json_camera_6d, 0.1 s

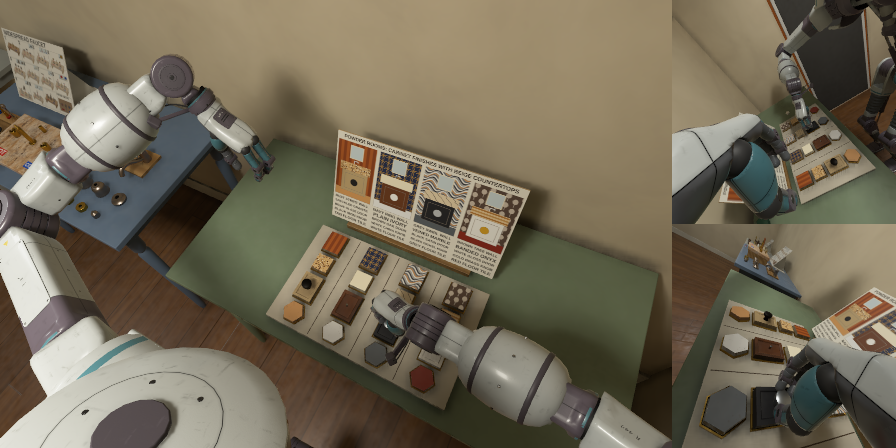R 141 259 1096, 11 52 85, -51 -70 50, 18, tips 21 38 152, 33 77 154, 9 76 154. L -208 -133 987, 13 52 84, -89 -31 33, 46, tips 21 -24 153, 33 -91 155, 9 -91 154. Base. Camera 1143, -13 -52 -84
{"right": {"position": [0.141, 0.259, 1.096], "rotation": [-0.850, 0.490, -0.191, -0.515, -0.699, 0.496], "gripper": 0.018, "thumb": [0.021, 0.038, 0.152], "index": [0.033, 0.077, 0.154], "middle": [0.009, 0.076, 0.154]}, "left": {"position": [-0.208, -0.133, 0.987], "rotation": [-0.430, 0.794, -0.429, -0.894, -0.307, 0.327], "gripper": 0.046, "thumb": [0.021, -0.024, 0.153], "index": [0.033, -0.091, 0.155], "middle": [0.009, -0.091, 0.154]}, "base": [0.000, 0.000, 0.000]}

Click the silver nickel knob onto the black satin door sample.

{"right": {"position": [0.142, 0.263, 1.103], "rotation": [-0.851, 0.490, -0.191, -0.514, -0.698, 0.498], "gripper": 0.003, "thumb": [0.023, 0.062, 0.144], "index": [0.031, 0.064, 0.150], "middle": [0.008, 0.064, 0.149]}, "left": {"position": [-0.208, -0.134, 0.986], "rotation": [-0.430, 0.794, -0.429, -0.894, -0.307, 0.327], "gripper": 0.047, "thumb": [0.021, -0.024, 0.153], "index": [0.033, -0.092, 0.155], "middle": [0.009, -0.091, 0.154]}, "base": [0.000, 0.000, 0.000]}
